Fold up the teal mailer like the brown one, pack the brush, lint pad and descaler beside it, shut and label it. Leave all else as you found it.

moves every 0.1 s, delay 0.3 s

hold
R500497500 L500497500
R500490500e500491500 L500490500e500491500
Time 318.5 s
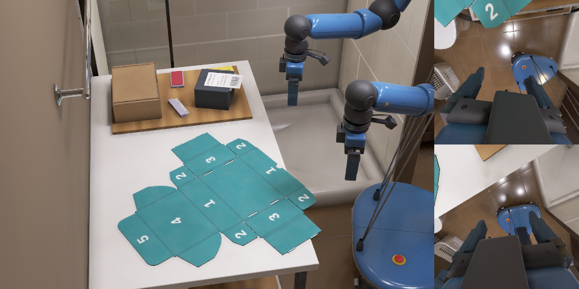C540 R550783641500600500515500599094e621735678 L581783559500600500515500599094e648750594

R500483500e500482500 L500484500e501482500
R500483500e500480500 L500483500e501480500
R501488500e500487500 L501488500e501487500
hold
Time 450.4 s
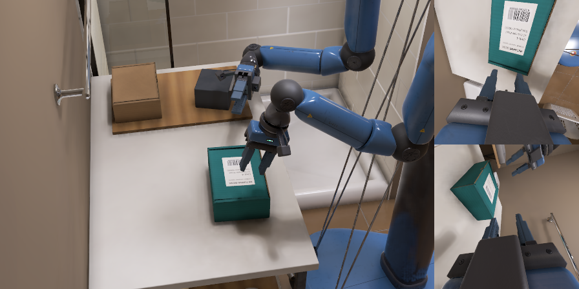C540 R505766606473510404497401490040e594742634 L514764537466594497594534507040e606742534

done
